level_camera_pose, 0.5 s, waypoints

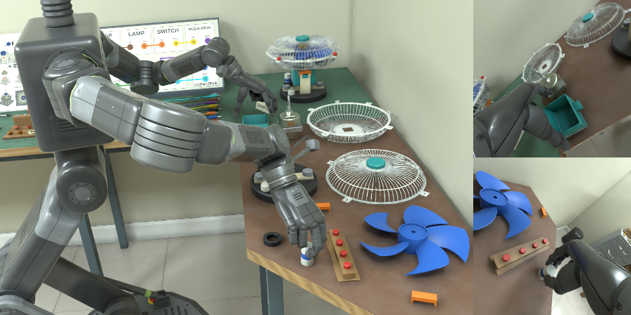R 97 644 807, 0 100 1, 53 0 -85, 17, tips 15 30 124, 24 62 126, 6 62 125, -10 40 62, -21 40 56. L 11 608 1429, 0 100 0, -100 0 1, 96, tips 16 11 123, 24 -104 125, 7 -105 125, -10 -40 66, -21 -39 60. Camera 688, -3 47 88, 100 7 0
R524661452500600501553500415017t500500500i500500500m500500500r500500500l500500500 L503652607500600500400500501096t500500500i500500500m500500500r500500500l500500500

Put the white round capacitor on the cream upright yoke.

R515652463500600500552500415002t502517495i498489497m500493497r500501494l500501496 L503652607500600500400500502096i500499500r500500499
